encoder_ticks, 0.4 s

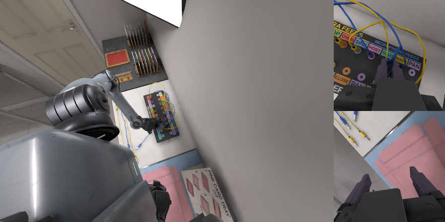R joints -48 14 -32 132 -20 -90 -1, 39 -54 228, -22 17 -96, 78 -57 -28, 94. L joints 4 56 -84 106 42 -43 61, 290 285 119, 62 5 -79, 9 -100 1, 15. Torso joints 706. Head 64 68. Camera 185 51 994, 16 34 -93, 90 -44 0
1501,2207,1681,3548,1817,1027,2036,94,2092,2687,1096,3253,2521,1561,2742,15,706,2776,2822

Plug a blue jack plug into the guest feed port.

1501,2207,1681,3548,1817,1026,2036,94,2098,2700,1107,3251,2491,1566,2765,1,706,2775,2822
